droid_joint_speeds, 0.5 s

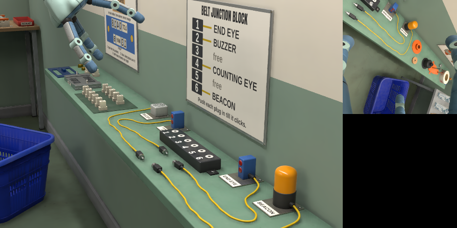R joints 31 -17 125 15 22 43, 395 -212 339, 61 -31 -73, -3 -93 37, 142, tips 0 -82 147, 71 41 147, -71 41 147. Torso joints 266. Base. Camera 39 -1161 509, 44 85 -30, 89 -46 0

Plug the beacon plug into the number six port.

[0.01, 0.01, 0.00, 0.01, 0.00, -0.02, 0.00, 0.000, 0.000, 0.000, 0.000, 0.000, 0.000, 0.000, 0.000, 0.000, 0.000, 0.021, 0.067, -0.011]
